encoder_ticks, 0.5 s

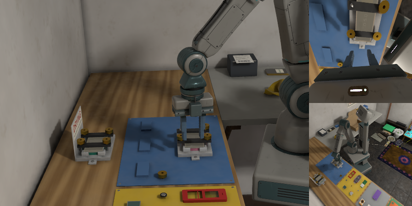R joints -20 6 11 132 -2 42 94, 352 171 884, 0 0 -100, -88 -47 0, 40. Torso joints 416. Camera 39 1336 1484, 32 -87 -38, -94 -33 -5
1822,2113,2174,3552,2026,2526,3121,40,416

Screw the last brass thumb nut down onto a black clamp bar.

1814,2244,2280,3386,1950,2575,2613,40,416
